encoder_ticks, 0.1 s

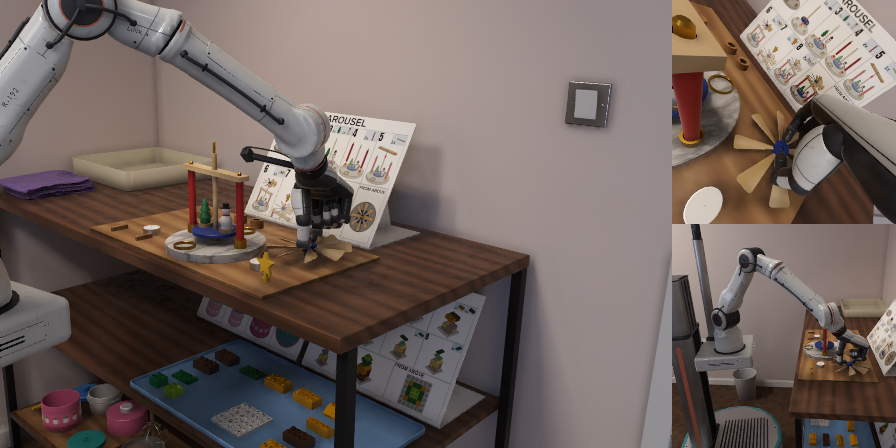R joints 37 30 95 34 48 -97, 637 -293 29, 0 0 -100, 97 26 0, 12, tips 24 41 155, 25 86 157, 9 62 96, -14 58 85, -30 57 77. Torso joints 473. Base. Camera -521 -1034 456, 83 49 -27, 51 -86 3
2473,2388,3124,2434,2590,946,12,24,41,155,25,86,157,9,62,96,-14,58,85,-30,57,77,473,0,0,2048

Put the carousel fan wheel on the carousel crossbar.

2473,2386,3123,2431,2592,948,0,25,49,152,26,79,154,9,63,93,-14,59,83,-30,58,75,473,0,0,2048
